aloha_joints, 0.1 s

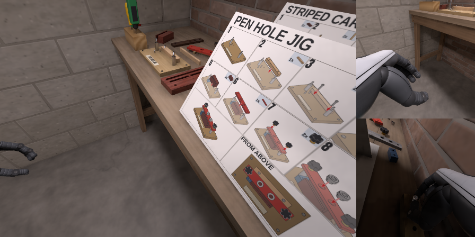R joints 69 52 -9 59 62 -76 -12, 653 -537 883, 11 18 -98, 99 -5 11, 0, tips 17 37 105, 20 53 107, 6 45 65. L joints -8 45 41 113 84 -68 18, 449 428 805, 16 -62 -77, -97 -24 0, 34, tips 15 -22 124, 21 -71 125, 4 -72 125. Torso joints 158. Base. Head 0 45. Camera 219 0 1212, 71 0 -70, 0 -100 0
[-0.148, 0.786, 0.719, 1.970, 1.460, -1.178, 0.311, 0.36, 0.015, -0.022, 0.124, 0.021, -0.071, 0.125, 0.004, -0.072, 0.125, 1.209, 0.899, -0.163, 1.027, 1.082, -1.323, -0.218, 0.00, 0.017, 0.037, 0.105, 0.020, 0.053, 0.107, 0.006, 0.045, 0.065, 0.158, 0.000, 0.000, 0.000, 0.002, 0.781]

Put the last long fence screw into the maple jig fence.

[-0.148, 0.786, 0.719, 1.970, 1.460, -1.178, 0.311, 0.36, 0.015, -0.021, 0.124, 0.021, -0.071, 0.125, 0.004, -0.072, 0.126, 1.221, 0.901, -0.167, 1.032, 1.079, -1.334, -0.210, 0.01, 0.019, 0.039, 0.104, 0.019, 0.051, 0.106, 0.006, 0.045, 0.065, 0.158, 0.000, 0.000, 0.000, 0.001, 0.781]
